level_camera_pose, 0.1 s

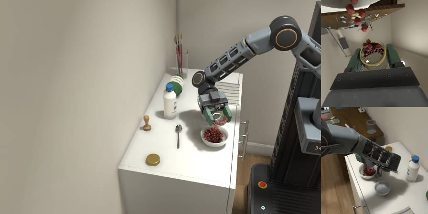R 188 652 826, 21 29 -93, 98 -1 22, 58. Camera 790, -2 58 81, 100 4 0
R547663456521529407598499522058

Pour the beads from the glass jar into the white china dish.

R546660458519519404598499519047
